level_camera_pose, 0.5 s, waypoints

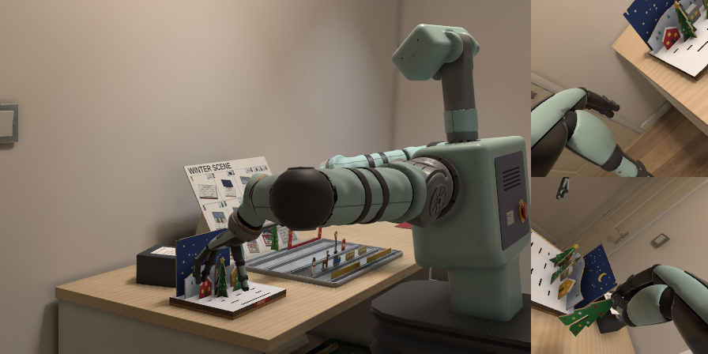R 49 346 1857, -42 90 -14, -77 -44 -46, 0, tips 18 53 96, 19 63 106, 4 61 105. L -67 384 1392, 0 100 0, 86 -1 -51, 81, tips 13 10 103, 18 -89 104, 3 -90 105. Base. Camera 508, 0 13 99, 100 -4 0
R512587714458590486423456454000t500500500i500500500m500500500 L483596598500600500586499449081t500500500i500500500m500500500 B500500500

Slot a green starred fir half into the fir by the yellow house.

R489583680469590469457458420000t500501499i499499500
